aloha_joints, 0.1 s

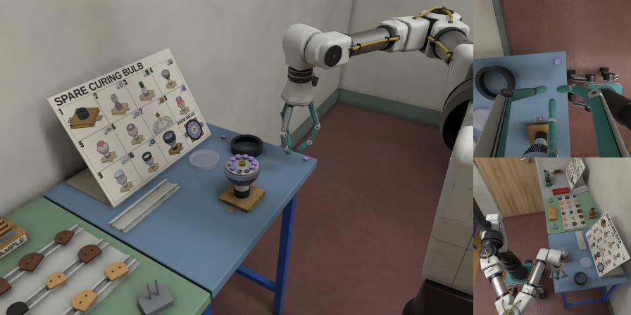R joints 95 71 -90 136 90 -91 -81, 445 -279 76, 0 0 -100, -83 56 0, 25, tips 0 -19 200, 16 9 200, -16 10 200. Torso joints 282. Base. Camera 100 528 644, 45 -69 -57, -83 -55 0
[1.655, 1.235, -1.562, 2.374, 1.566, -1.580, -1.408, 0.14, 0.000, -0.019, 0.200, 0.016, 0.009, 0.200, -0.016, 0.010, 0.200, 0.282, 0.000, 0.000, 0.000]

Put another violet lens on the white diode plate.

[1.603, 1.360, -1.589, 2.375, 1.505, -1.532, -1.278, 0.14, 0.000, -0.020, 0.200, 0.016, 0.008, 0.199, -0.017, 0.010, 0.199, 0.282, 0.000, 0.000, 0.000]
